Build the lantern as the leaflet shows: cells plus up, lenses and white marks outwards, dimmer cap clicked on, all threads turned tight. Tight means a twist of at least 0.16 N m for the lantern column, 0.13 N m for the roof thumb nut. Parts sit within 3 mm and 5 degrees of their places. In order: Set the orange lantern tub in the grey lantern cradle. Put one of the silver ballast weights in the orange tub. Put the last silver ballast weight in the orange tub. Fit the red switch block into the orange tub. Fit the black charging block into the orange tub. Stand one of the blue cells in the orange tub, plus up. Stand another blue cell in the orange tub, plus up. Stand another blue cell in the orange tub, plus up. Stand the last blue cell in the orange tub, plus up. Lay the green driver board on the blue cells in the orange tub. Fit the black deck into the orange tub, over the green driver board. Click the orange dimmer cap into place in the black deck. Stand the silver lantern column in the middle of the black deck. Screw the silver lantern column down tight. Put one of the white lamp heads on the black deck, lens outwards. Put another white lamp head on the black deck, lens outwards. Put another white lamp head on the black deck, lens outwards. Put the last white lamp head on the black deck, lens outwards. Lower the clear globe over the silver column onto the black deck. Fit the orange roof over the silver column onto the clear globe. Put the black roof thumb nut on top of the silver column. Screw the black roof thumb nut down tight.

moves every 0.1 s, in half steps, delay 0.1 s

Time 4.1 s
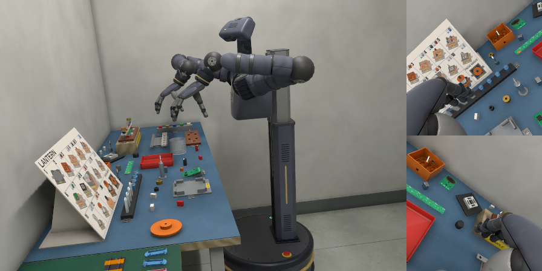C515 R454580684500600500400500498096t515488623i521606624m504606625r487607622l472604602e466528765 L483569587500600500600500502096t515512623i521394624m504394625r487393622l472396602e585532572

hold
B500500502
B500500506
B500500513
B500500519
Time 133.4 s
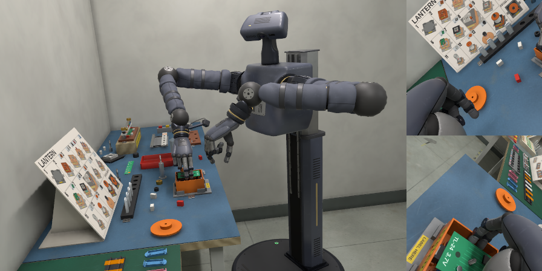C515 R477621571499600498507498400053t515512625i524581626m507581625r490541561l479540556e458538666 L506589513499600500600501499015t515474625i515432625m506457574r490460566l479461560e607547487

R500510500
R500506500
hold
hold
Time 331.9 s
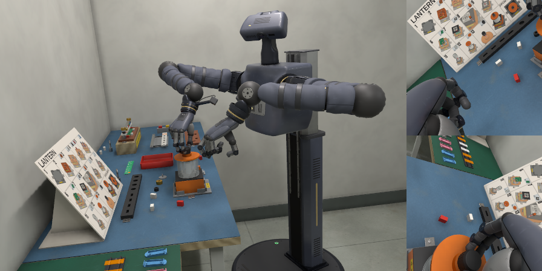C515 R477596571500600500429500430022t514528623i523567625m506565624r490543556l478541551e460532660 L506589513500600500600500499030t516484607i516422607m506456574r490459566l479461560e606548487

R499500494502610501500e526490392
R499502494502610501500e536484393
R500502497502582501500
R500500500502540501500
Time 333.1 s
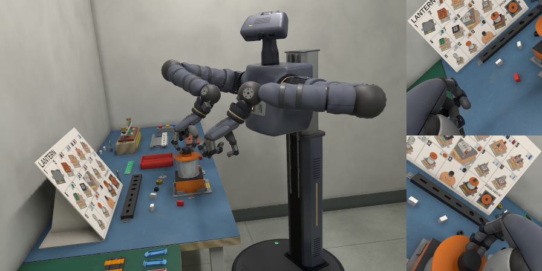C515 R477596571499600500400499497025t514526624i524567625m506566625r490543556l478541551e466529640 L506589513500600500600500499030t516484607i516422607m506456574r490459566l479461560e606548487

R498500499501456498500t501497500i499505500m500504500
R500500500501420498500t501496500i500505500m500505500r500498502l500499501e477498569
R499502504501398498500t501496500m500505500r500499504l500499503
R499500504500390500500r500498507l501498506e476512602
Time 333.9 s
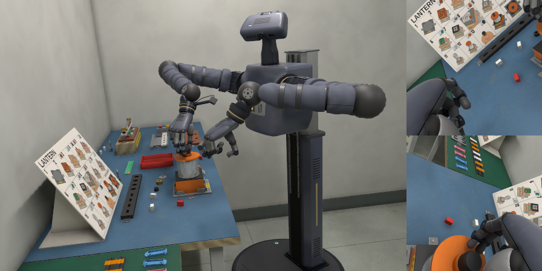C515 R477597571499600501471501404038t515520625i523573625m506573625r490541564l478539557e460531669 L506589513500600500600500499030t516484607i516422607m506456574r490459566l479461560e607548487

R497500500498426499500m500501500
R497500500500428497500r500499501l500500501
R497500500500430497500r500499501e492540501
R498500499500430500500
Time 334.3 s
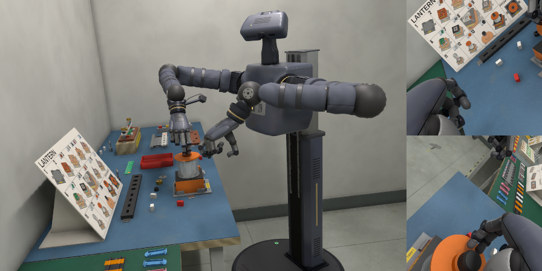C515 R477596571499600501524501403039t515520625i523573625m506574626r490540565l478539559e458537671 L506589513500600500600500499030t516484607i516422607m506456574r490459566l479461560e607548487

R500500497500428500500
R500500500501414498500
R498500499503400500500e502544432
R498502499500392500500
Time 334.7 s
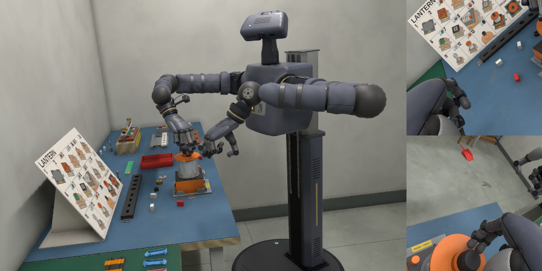C515 R477596571499600501577501436039t515520625i523573625m506574626r490540566l478539559e457548662 L506589513500600500600500499030t516484607i516422607m506456574r490459566l479461560e607548487

R501500498500388500500e517518400
R501500498502388501500 Le503500500
R501500498502392501500e534494396
R501500498503426500500
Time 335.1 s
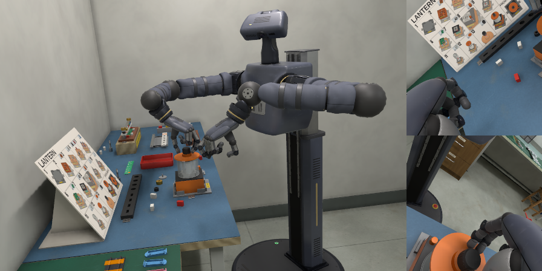C515 R477597570500600499599500513039t515520625i523573625m506574626r490540566l478539559e462551641 L506589513500600500600500499030t516484607i516422607m506456574r490459566l479461560e607548487

R498498499503470503500
hold
hold
hold
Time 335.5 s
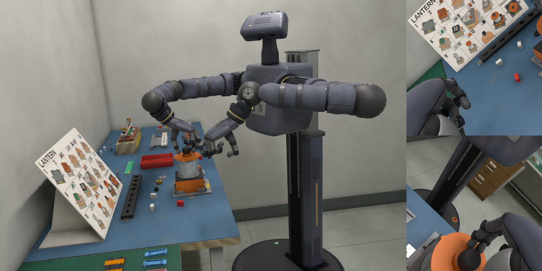C515 R477596570500600500597500526039t515520625i523573625m506574626r490540566l478539559e464550637 L506589513500600500600500499030t516484607i516422607m506456574r490459566l479461560e607548487

hold
Rt500507500i500494500m500493500
R502500501t500503500i500497501m500497500
Rt501507499i500498500m500497499r500500499l501500499
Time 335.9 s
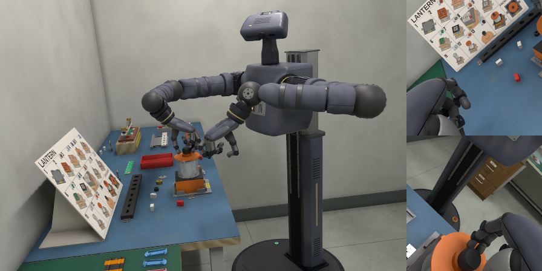C515 R477596570499600501597501526031t515524625i523570626m506570626r490540566l478539559e464550637 L506589513500600500600500499030t516484607i516422607m506456574r490459566l479461560e607548487

Rt501513497i500494499m500494498r500500497l501500497
Rt502518495i499491497m500491497
Ri499492498r500500497l501500497
R500500500500506500500t501512497m500495499r500500497l500500498
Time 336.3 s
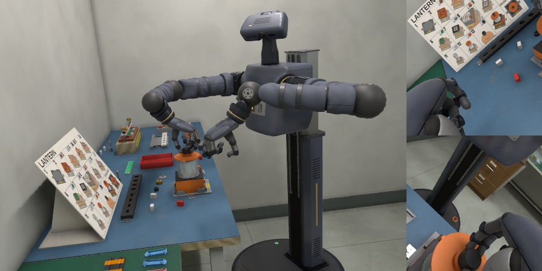C515 R477597570499600501597501526023t516530623i524568625m506566624r490540563l479539556e464550637 L506589513500600500600500499030t516484607i516422607m506456574r490459566l479461560e607548487

R500500500500520500500t500508498i499494499m500497499l500500498
R502500501500542500500r500500497l500500498
R502500501499574502500l500501498e475498575
R499500502497600500500t501509498i499495499r500501497l500501498 Le500500500
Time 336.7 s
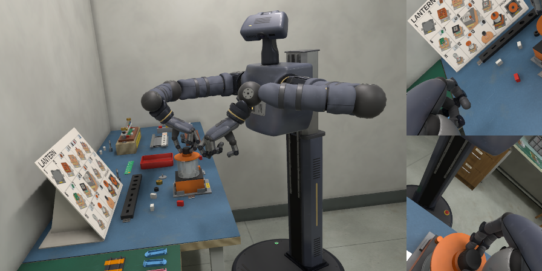C515 R477597570499600501600501502023t515529624i524568625m506566624r491540560l479539554e462551641 L506589513500600500600500499030t516484607i516422607m506456574r490459566l479461560e606548487

R500500503497608500500e476490605
R502500501498608499500t501511497m500496499l500501498
R501500498497606500500t502513497i499494499m500495499r499501499e494458583
R501500498497600500500t502515496i499493498l500501499e504430565
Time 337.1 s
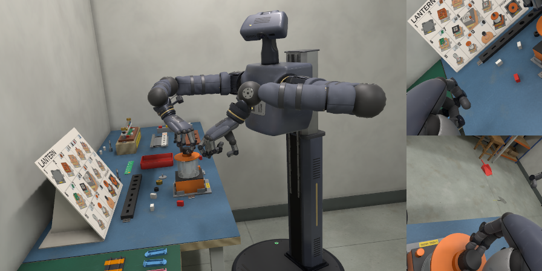C515 R477597571498600501564502423023t515529624i523567625m506566624r490541557l478541551e457545665 L506589513500600500600500499030t516484607i516422607m506456574r490459566l479461560e607548487

R503500500497586500500r499501499
R501500498498574499500t502516495i499492498m500494498r500501499
R503500497498568499500r500502499e517428504
R503500497498568499500
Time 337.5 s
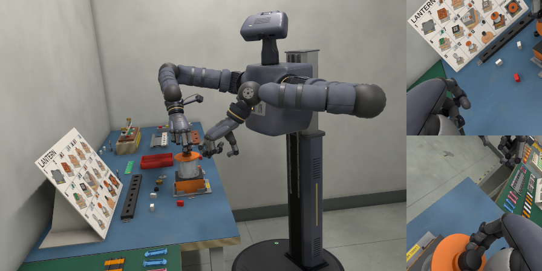C515 R477597571499600501511501401022t514529624i524567625m506566624r490542556l478542551e460530671 L506589513500600500600500499030t516484607i516422607m506456574r490459566l479461560e606548487

R503500497500566500500e510468485
R503500497500566500500e495514483
R500500497499578502500t505516495e486548473
R500500497499594502500e491544448
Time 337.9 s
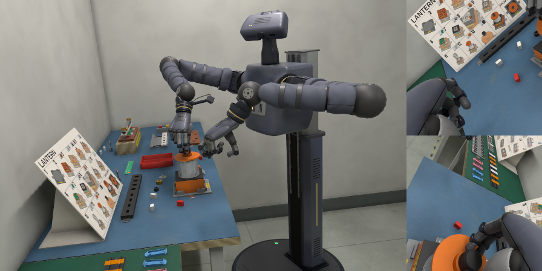C515 R477597571500600501460501408022t514529624i524566625m506566624r490543556l478542551e460530668 L506589513500600500600500499030t516484607i516422607m506456574r490459566l479461560e606548487

R501500496499604502500
R501500493499610502500
R501500493500612503500e525488394
R499500494502610501500e536482393
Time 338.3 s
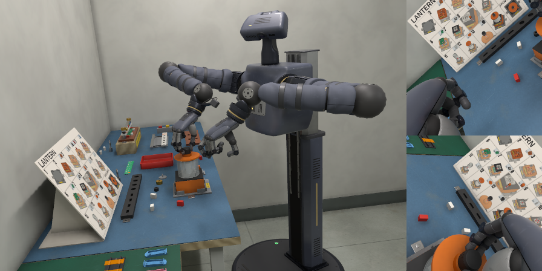C515 R478597571500600499411499455022t515529623i524567625m506566624r490543556l478542551e461531655 L506589513500600500600500499030t516484607i516422607m506456574r490459566l479461560e606548487

R500500497502582501500
R498500499502538501500
hold
hold
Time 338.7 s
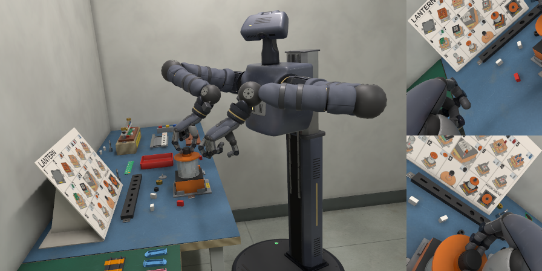C515 R478597571499600499400499500022t515529623i524567625m506566624r490543556l478542551e466529640 L506589513500600500600500499030t516484607i516422607m506456574r490459566l479461560e607548487

hold
Rt504515496i499493498
R500500497503498500500t502507498i500497499m500497499
R500500497503494500500t500499500i500501500m500501500
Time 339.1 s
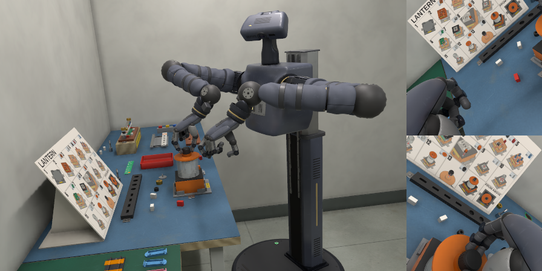C515 R478597571499600500400499499022t515529623i524567625m506566624r490543556l478542551e466529640 L506589513500600500600500499030t516484607i516422607m506456574r490459566l479461560e607548487

R498500499500488500500t500499500i500502500m500502500
R498500499500478500500t500498500i500503500m500503500e495492519
R498500499501452498500t500497500i500504500m500504500
R500500500503424500500t501495500i500504500m500505500r500498502l500499501
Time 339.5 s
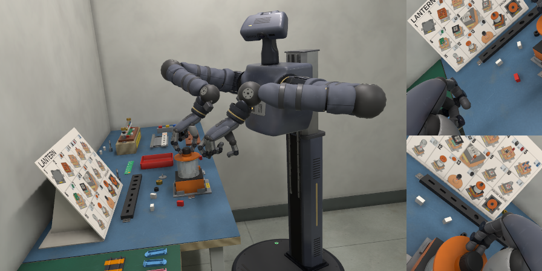C515 R478597570499600500402499479029t514525624i524570625m506569625r490543556l478542551e465528644 L506589513500600500600500499030t516484607i516422607m506456574r490459566l479461560e607548487

R499500504500412500500t501495500i500503500r500497504l501497503e476506583
R499500504500408500500r500498507l501498505
R499498502501408498500l500499503
R499500502501410498500t500499501m500501501r500500503l500500502e488518575
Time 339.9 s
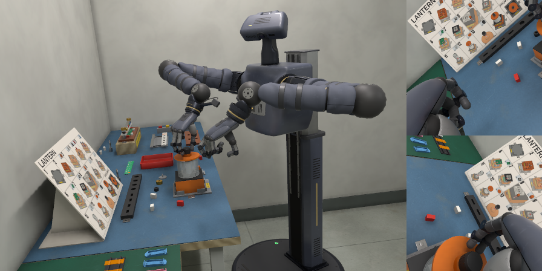C515 R478597571499600501437500422037t515520624i524573625m506573625r490540562l479539556e460531662 L506589513500600500600500499030t516484607i516422607m506456574r490459566l479461560e607548487

R497500500500414500500r500500502l500500502
R497500500500418500500r500500502e497504542
R499498502500422497500r500500502l501500502
R498498499500426497500r500500502l501500502
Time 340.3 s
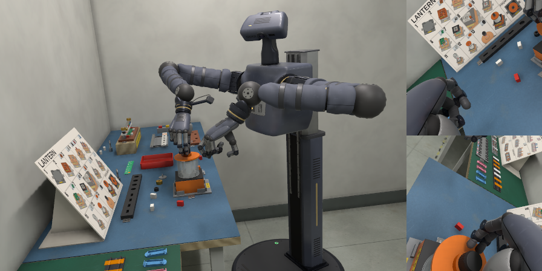C515 R477596571499600501494501400039t515520625i524573625m506574626r490540565l478539558e459533671 L506589513500600500600500499030t516484607i516422607m506456574r490459566l479461560e607548487

R498500499498436499500
R498500499498462499500l500500501
hold
R500498500500498500500
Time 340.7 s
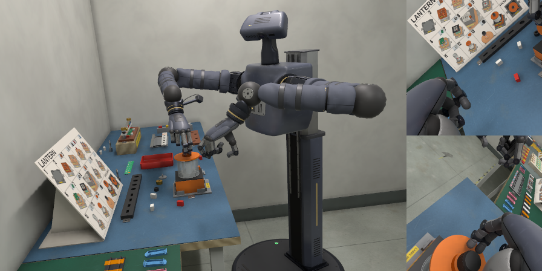C515 R477597571499600500524500403039t515520625i524573625m506574626r490540566l479539559e458538672 L506589513500600500600500499030t516484607i516422607m506456574r490459566l479461560e607548487

hold
hold
R500502503t500506500i500496501m500494500
hold
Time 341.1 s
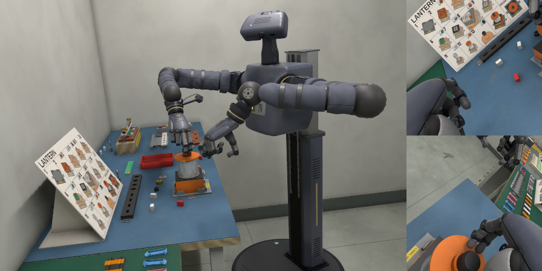C515 R477596571499600500524500403036t515521625i524572625m506573626r490540566l479539559e458539672 L506589513500600500600500499030t516484607i516422607m506456574r490459566l479461560e607548487

R500500503t500506500i500495500m500494500
R500500503t500505500i500493500m500494500
Rt500505500i500493500m500494500
R500500500500502500500t500502499i500498499m500498499
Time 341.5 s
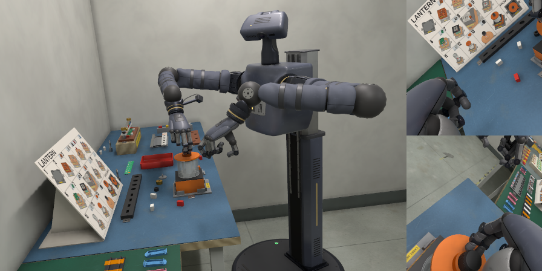C515 R477597571499600500524500403025t515527625i524566626m506566626r490540566l479539559e458539672 L506589513500600500600500499030t516484607i516422607m506456574r490459566l479461560e607548487

R499500502500516500500t501509498i499496498m500496498r500500499l500500499
R500502503500532500500t502517495i498493497m499493496r500500497l501500497
R500502503500550500500t503521493i498490497m499490496e505478497
R502500501500566500500t503519494r500500497l501501497e502494491
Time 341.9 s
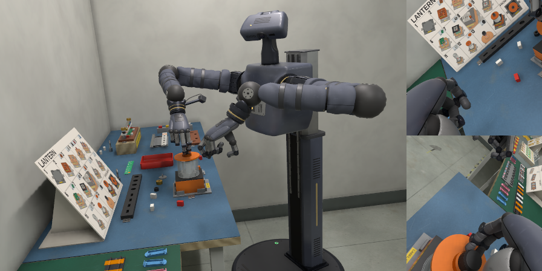C515 R477597571499600500507500400023t515528624i524566625m506566625r490540564l479539557e459536672 L506589513500600500600500499030t516484607i516422607m506456574r490459566l479461560e607548487

R502500501500574500500t503519494i499489497m500490496r500500497l501501498
R501500498499574502500l500500498
R501498498499562502500r500500497l500500498
R501498498500548500500
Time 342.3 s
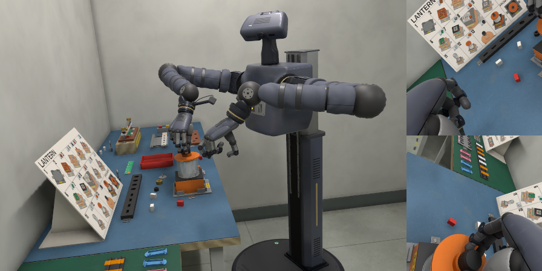C515 R477597571499600500452499412022t513529624i525566625m506566625r490540560l479539554e459534667 L506589513500600500600500499030t516484607i516422607m506456574r490459566l479461560e606548487

R500500500500540500500t505519494r500501497l500501498
R500500500500538500500
R500500500500538500500
R500498500500538500500t508519494r500501498l500501499
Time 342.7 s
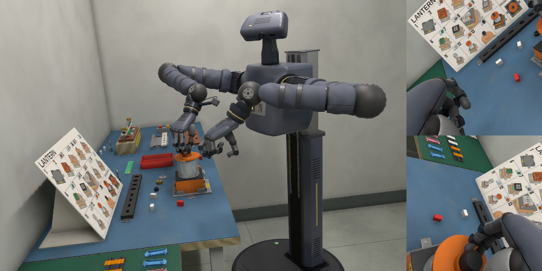C515 R478597571499600500429499429021t511529624i525564625m506566625r490541558l479540552e460533660 L506589513500600500600500499030t516484607i516422607m506456574r490459566l479461560e606548487

R500498500500538500500
R500500500500538500500t510519494m499489496l500501499e510486462
R500500500502538501500t510520494r499501499
R500498500502536501500
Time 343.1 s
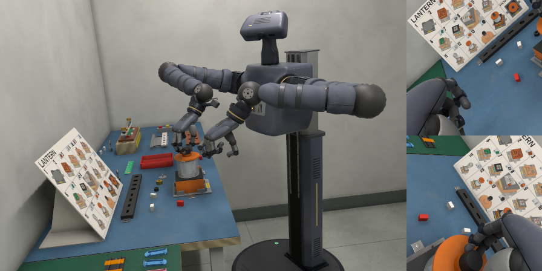C515 R478597571499600500412499452021t511529624i525564625m506565625r490542556l478542551e462531653 L506589513500600500600500499030t516484607i516422607m506456574r490459566l479461560e606548487

R500498500500524500500
Rt512520494i497491497
hold
hold
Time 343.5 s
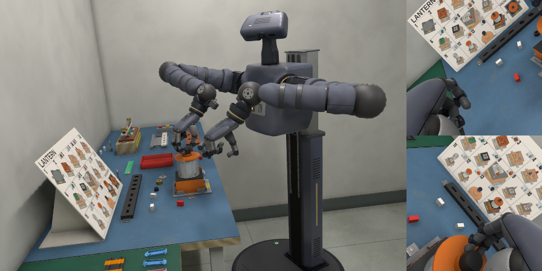C515 R478597571499600500408499461021t511529624i524564625m506565625r490543556l478542551e462531650 L506589513500600500600500499030t516484607i516422607m506456574r490459566l479461560e606548487

R500498500500498500500t510516495i498493498m500492497
R499498502500494500500t504506499i499497499m500497499
R499498502500488500500t500499500i500501500m500501500
R499498502500480500500t500498500i500502500m500502500
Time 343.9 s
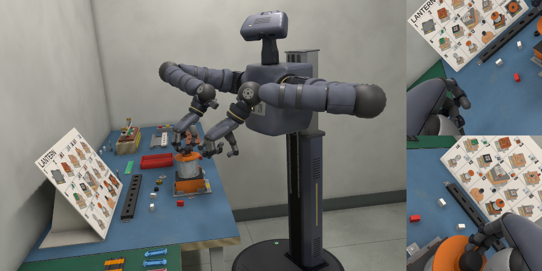C515 R478597571499600500410499456023t511527624i524565625m506566625r490543556l478542551e462531651 L506589513500600500600500499030t516484607i516422607m506456574r490459566l479461560e607548487

R499498502500456500500t500498500i500503500m500503500
R499500502501434498500t500497500i500504500m500504500
R499500502501422498500t502494500i500506500m500506500r500498503l500499501e488510568
R500500503500418500500t503495500i500505500r500498506l501498505
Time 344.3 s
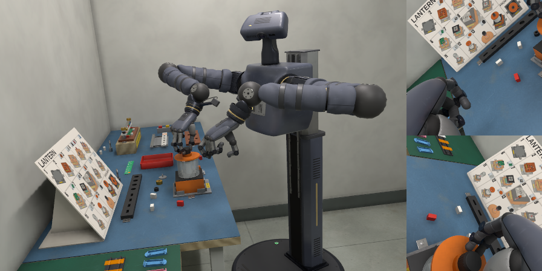C515 R477597571499600501437500422032t511523624i524570625m506571625r490542557l478541551e459533663 L506589513500600500600500499030t516484607i516422607m506456574r490459566l479461560e607548487

R502500501500418500500r500498506l500499504
R500500500498424499500t502499500r500500503l500499503
R498500499498454499500t501500500i499501500r500500502l501498503
R498500499498484499500r500500502l501499503
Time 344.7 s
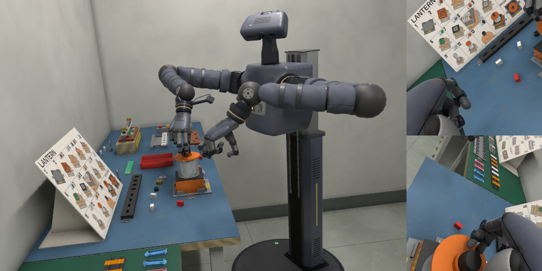C515 R477596571499600500481500402038t514520624i524573625m506573625r490540562l478540556e459536671 L506589513500600500600500499030t516484607i516422607m506456574r490459566l479461560e607548487

Re502494501
R502500501r500500502l500500502
Rr500500502
Rl500500501
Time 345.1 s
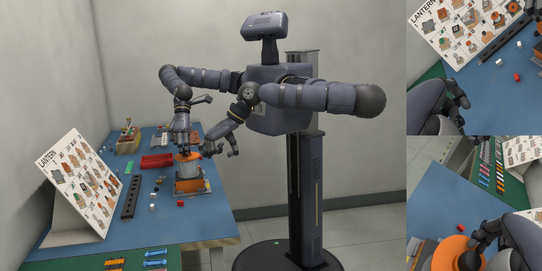C515 R477597571499600500484500401038t514520624i523573625m506574625r490540566l478538559e459535672 L506589513500600500600500499030t516484607i516422607m506456574r490459566l479461560e607548487

hold
Rt501505500i500496500m501495500
R502500501
Ri500496500m500495500
Rt500503500i500496500m500495500
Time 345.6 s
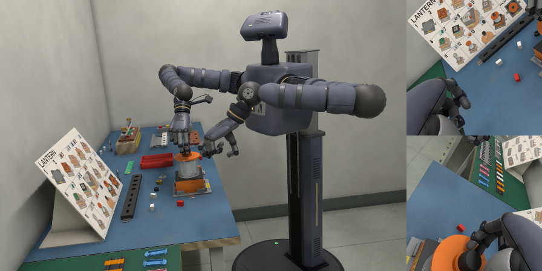C515 R477597571499600500484500401030t515524624i523570625m507569625r490540566l478539559e459535672 L506589513500600500600500499030t516484607i516422607m506456574r490459566l479461560e606548487

Rt500503500i500496500m500495500
Rt500503500i500496500m500495500
Rt500504500i500501500m500501500
Ri500498500m500498499
Rt501511497i499494498m500494497r500500498l501501498
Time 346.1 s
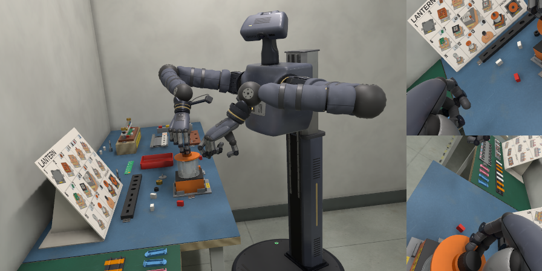C515 R477597571499600500484500401025t515527624i524568625m507567626r490540566l478539559e459535672 L506589513500600500600500499030t516484607i516422607m506456574r490459566l479461560e606548487

Rt502517495i499490497m499489496r500500497
Rt502518494i499490497m499489496l501501497
Rt502518494i499490497m499489496r500500497
Rr500500497l501500498
Rl500500498
R500500500500506500500r500500497l500500498
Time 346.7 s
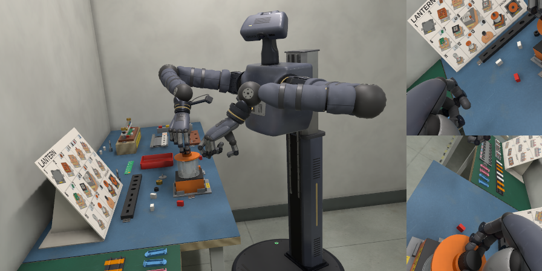C515 R477597571499600500484500401022t515529624i524566625m506565625r490540561l479540555e459535672 L506589513500600500600500499030t516484607i516422607m506456574r490459566l479461560e606548487

R500500500500518500500
R500500500500526500500r500501497l500501498
R500500500500530500500
R499500502500532500500
